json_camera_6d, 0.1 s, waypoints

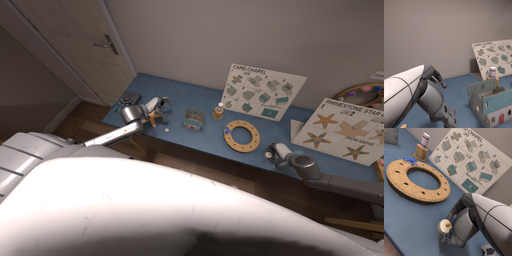R 458 156 762, -1 46 89, 5 -89 46, 18, tips 14 25 134, 16 70 135, 7 47 71, -11 44 62. L -140 -113 780, 59 26 76, -25 96 -13, 34, tips 14 -16 125, 16 -85 126, 6 -47 80, -11 -43 71. Base. Head 18 61. Camera 764, 0 -48 -88
{"right": {"position": [0.458, 0.156, 0.762], "rotation": [-0.999, -0.051, 0.012, 0.051, -0.889, 0.455], "gripper": 0.018, "thumb": [0.014, 0.025, 0.134], "index": [0.016, 0.070, 0.135], "middle": [0.007, 0.047, 0.071], "ring": [-0.011, 0.044, 0.062]}, "left": {"position": [-0.140, -0.113, 0.780], "rotation": [0.764, 0.114, -0.634, -0.252, 0.959, -0.131], "gripper": 0.034, "thumb": [0.014, -0.016, 0.125], "index": [0.016, -0.085, 0.126], "middle": [0.006, -0.047, 0.080], "ring": [-0.011, -0.043, 0.071]}, "base": [0.000, 0.000, 0.000], "head": [0.321, 1.065]}

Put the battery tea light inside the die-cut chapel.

{"right": {"position": [0.442, 0.128, 0.728], "rotation": [-0.998, -0.055, 0.006, 0.051, -0.891, 0.451], "gripper": 0.003, "thumb": [0.015, 0.036, 0.132], "index": [0.018, 0.060, 0.133], "middle": [0.007, 0.048, 0.068], "ring": [-0.011, 0.046, 0.060]}, "left": {"position": [-0.140, -0.112, 0.780], "rotation": [0.765, 0.117, -0.634, -0.254, 0.959, -0.129], "gripper": 0.033, "thumb": [0.013, -0.016, 0.125], "index": [0.016, -0.085, 0.126], "middle": [0.006, -0.047, 0.080], "ring": [-0.011, -0.043, 0.072]}, "base": [0.000, 0.000, 0.001], "head": [0.319, 1.064]}
